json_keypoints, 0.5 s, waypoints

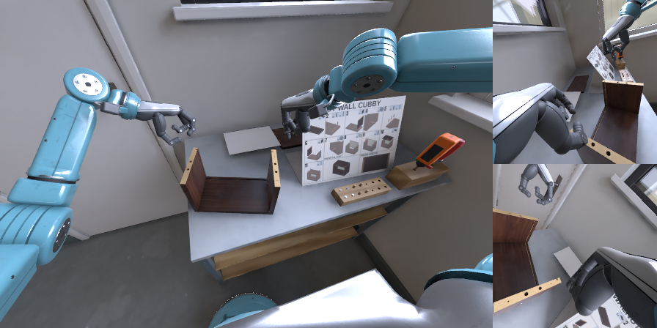R 468 -232 1052, 0 0 -100, 97 26 0, 0, tips 21 44 80, 17 47 124, 6 43 74. L 561 44 1026, -33 -33 -88, -57 82 -10, 9, tips 17 -30 106, 18 -64 108, 6 -43 74. Base. Head -16 48. Camera 155 -22 1332, 64 -18 -74, -27 -96 0
{"right": {"points": [468.3, -232.1, 1172.4, 458.7, -234.5, 1052.4, 478.0, -229.4, 1052.4], "thumb": [21.0, 44.4, 80.0], "index": [17.4, 47.0, 124.3], "middle": [6.1, 43.4, 74.3]}, "left": {"points": [600.1, 83.7, 1131.6, 552.5, 55.5, 1024.1, 569.1, 31.8, 1027.0], "thumb": [17.3, -29.9, 105.8], "index": [17.9, -64.3, 108.0], "middle": [6.5, -43.5, 73.9]}, "base": [0.0, 0.0, 0.000], "head": [-0.279, 0.836]}

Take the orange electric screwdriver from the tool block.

{"right": {"points": [468.2, -232.2, 1172.4, 458.6, -234.6, 1052.4, 478.0, -229.5, 1052.4], "thumb": [21.0, 44.5, 79.8], "index": [17.2, 47.9, 124.9], "middle": [6.1, 43.4, 74.2]}, "left": {"points": [569.6, 68.5, 1166.4, 572.2, 52.0, 1046.7, 577.4, 24.6, 1054.1], "thumb": [17.3, -30.0, 105.8], "index": [17.7, -63.9, 108.4], "middle": [5.7, -44.0, 74.5]}, "base": [-0.1, -0.1, 0.000], "head": [-0.281, 0.835]}
